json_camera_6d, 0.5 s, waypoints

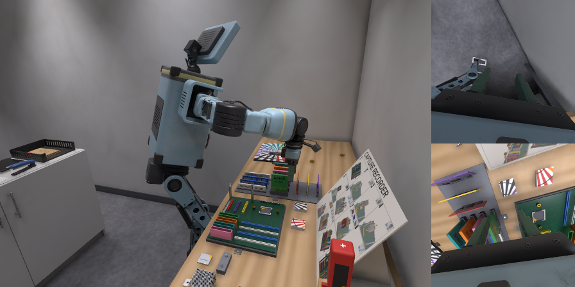R 310 126 979, 5 94 34, -41 33 -85, 62. L -62 -104 1856, 6 94 33, 92 -18 35, 54. Base. Camera 602, -6 -94 -34
{"right": {"position": [0.310, 0.126, 0.979], "rotation": [0.912, 0.097, -0.398, -0.407, 0.333, -0.851], "gripper": 0.062}, "left": {"position": [-0.062, -0.104, 1.856], "rotation": [-0.389, -0.284, 0.876, 0.919, -0.179, 0.350], "gripper": 0.054}, "base": [0.000, 0.000, 0.000]}

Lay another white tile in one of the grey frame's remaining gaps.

{"right": {"position": [0.302, 0.270, 0.876], "rotation": [0.907, 0.094, -0.409, -0.417, 0.331, -0.847], "gripper": 0.062}, "left": {"position": [-0.062, -0.104, 1.856], "rotation": [-0.389, -0.285, 0.876, 0.920, -0.178, 0.350], "gripper": 0.054}, "base": [0.000, 0.000, 0.000]}
